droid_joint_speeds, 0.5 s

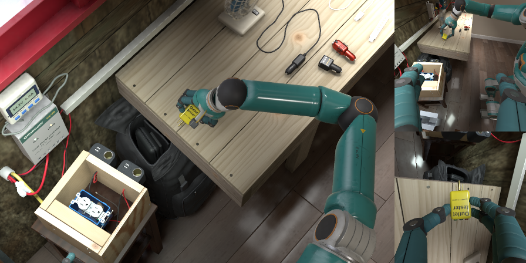R joints 67 79 -24 107 68 -74 34, 610 -322 732, 47 11 -88, 87 11 48, 29, tips 0 -23 144, 12 23 146, -12 23 146. L joints 58 62 20 123 -63 86 -110, 425 168 930, 9 -86 -50, -99 -12 3, 126, tips 0 75 145, 12 -74 147, -12 -74 147. Torso joints 263. Camera 68 223 2287, 29 -30 -91, -74 -67 -1

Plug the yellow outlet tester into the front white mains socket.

[0.31, -0.26, -0.37, 0.29, -0.56, -0.20, -0.10, 0.89, 0.000, 0.000, 0.000, 0.000, 0.000, 0.000, 0.000, 0.000, 0.000, -0.01, -0.01, 0.00, 0.00, 0.00, 0.00, -0.01, 0.00, 0.000, 0.000, 0.000, 0.000, 0.000, 0.000, 0.000, 0.000, 0.000, 0.003]
